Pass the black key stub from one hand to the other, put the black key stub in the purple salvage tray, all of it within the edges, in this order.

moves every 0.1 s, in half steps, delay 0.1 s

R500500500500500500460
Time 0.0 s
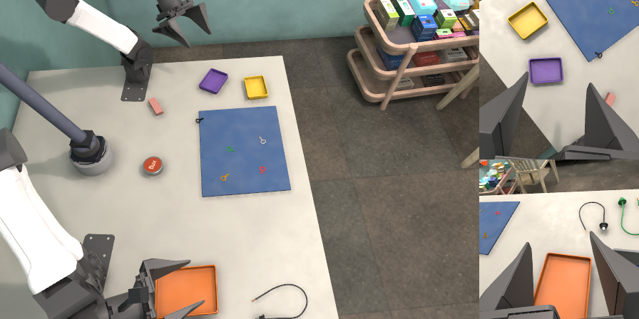C558 R479674292585539534541491409075 L472666450547580463435502424075

R500498509497496501460
R498498520492488502460
R495498534484480505471
R493496546478472506500
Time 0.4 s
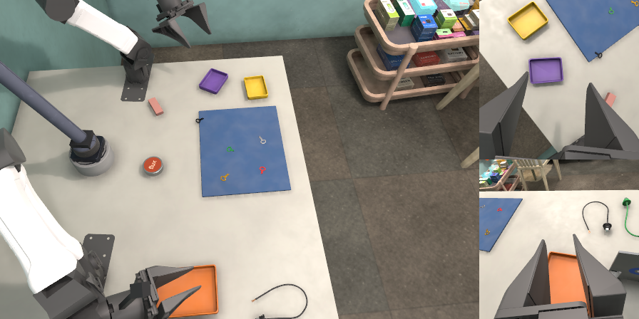C558 R478674295582543538547486413024 L472666450547580462435502424075

R492496561471464507500
R490496572466456509500
R488496580461450509500
R489496578460450506500
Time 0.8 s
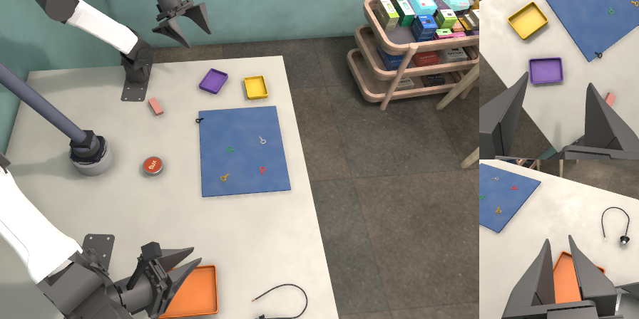C558 R477674309568556548570472434024 L472666450547580463435502424075

R488498577461450504500
R485500578462450502500
R485504578462448500500
R485506578462448498500
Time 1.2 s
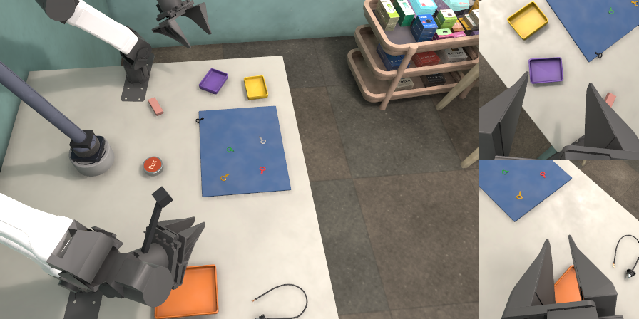C558 R475673324551570551586459470024 L472666450547580463435502424075

R485508578462448498500
R485506578464446494500
R485508578465446493500
R487512579465444493500
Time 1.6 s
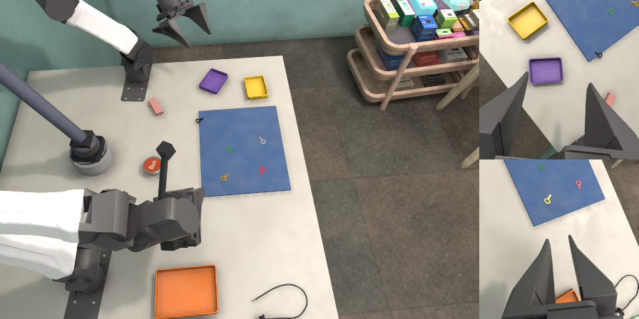C558 R473675340537580547587453512024 L472666450547580463435502424075

R488514576465444490500
R490512572466446488500
R487508570467446485500
R482512570466444484500
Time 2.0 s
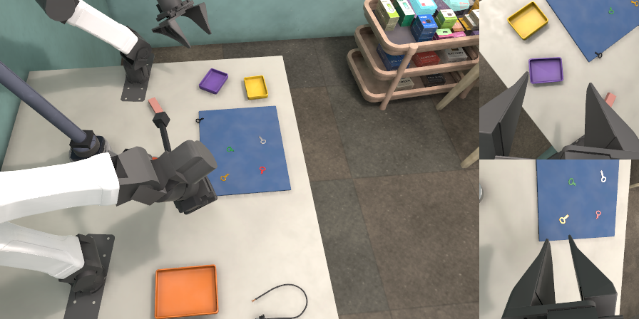C558 R472677356530587540571452552024 L472666450547580463435502424075

R480518566466446484500
R482520563466446484500
R486522563466446484500
R491522563468446480500
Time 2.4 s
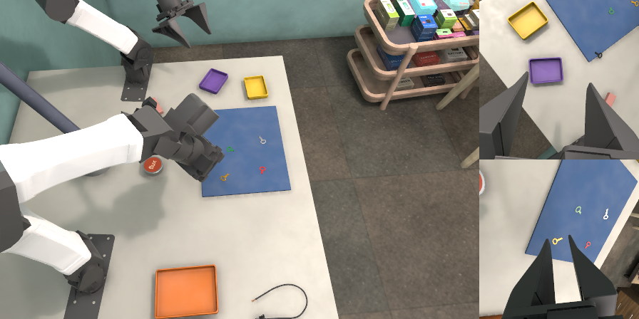C558 R470680371528590532540458581024 L472666450547580463435502424075

R491522566469446478500
R490522565468446476500
R490524565470446475500
R486526568470446475500
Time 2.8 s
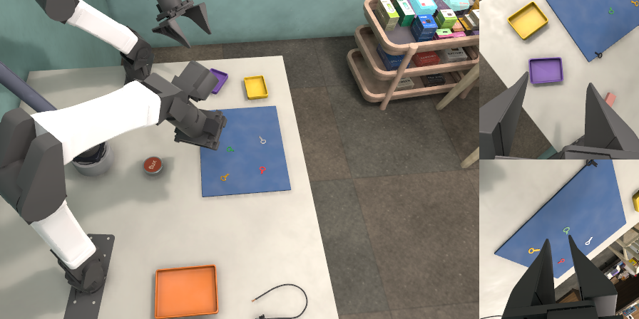C558 R470683386535589528502469595024 L472666450547580463435502424075

R484530567470444475500
R484532564471444473500
R487530554473450474500
R492526548478458477500
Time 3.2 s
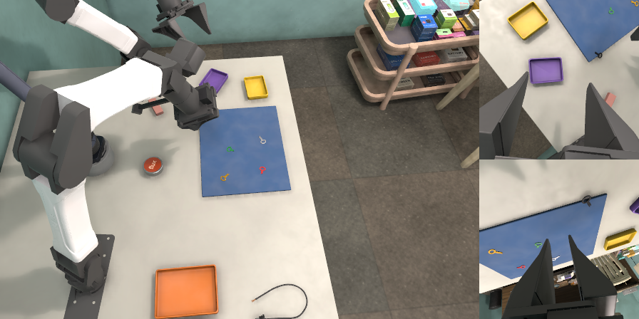C558 R468688401542586528465487593024 L472666450547580463435502424075

R496520537483466482500
R496516528487474486500
R499510518491482491500
hold
